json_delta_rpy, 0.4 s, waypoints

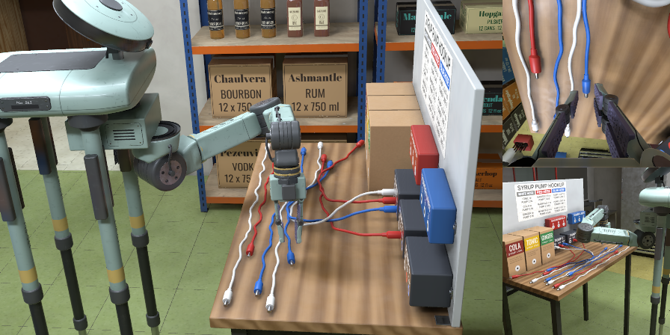R 570 -191 72, 1 -21 -98, 100 7 0, 27. Base. Camera 581 -1541 889, -6 90 -42, 100 5 -5

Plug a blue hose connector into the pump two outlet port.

{"arm": {"position": {"x": 0.9, "y": 0.5, "z": -48.3}}}
